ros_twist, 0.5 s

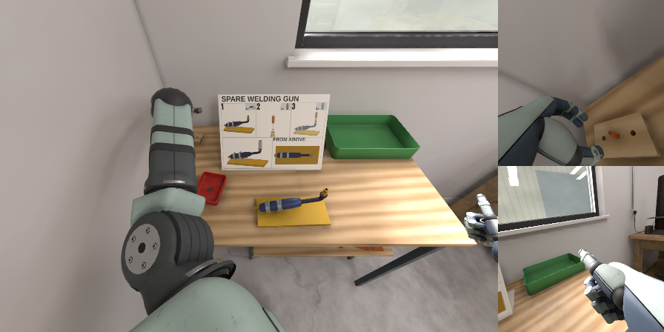R 597 -62 1071, 9 85 -51, 100 -6 7, 0, tips 55 80 67, 19 34 50, 5 31 48, -10 29 45. L 326 816 936, 1 1 -100, -32 -95 -1, 40, tips 13 -13 104, 20 -66 106, 5 -66 105, -8 -34 56. Base. Head 52 49. Camera 103 63 1487, 41 52 -75, 78 -62 0

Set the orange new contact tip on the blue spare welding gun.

right_twist: {linear: {x: 0.000, y: 0.000, z: 0.000}, angular: {x: 0.00, y: 0.00, z: 0.00}}
right_gripper: {position: 0.000}
right_thumb: {thumb_x: 0.000, thumb_y: 0.000, thumb_z: 0.000}
right_index: {index_x: 0.000, index_y: 0.000, index_z: 0.000}
right_middle: {middle_x: 0.000, middle_y: 0.000, middle_z: 0.000}
right_ring: {ring_x: 0.000, ring_y: 0.000, ring_z: 0.000}
left_twist: {linear: {x: 0.011, y: -0.008, z: -0.026}, angular: {x: 0.00, y: 0.00, z: 0.00}}
left_gripper: {position: 0.030}
left_thumb: {thumb_x: 0.000, thumb_y: -0.011, thumb_z: 0.000}
left_index: {index_x: 0.000, index_y: 0.011, index_z: 0.000}
left_middle: {middle_x: 0.000, middle_y: 0.011, middle_z: 0.000}
left_ring: {ring_x: 0.000, ring_y: 0.000, ring_z: 0.000}
cmd_vel: {linear: {x: 0.000, y: 0.000}, angular: {z: 0.000}}
head: {pan: 0.00, tilt: 0.00}
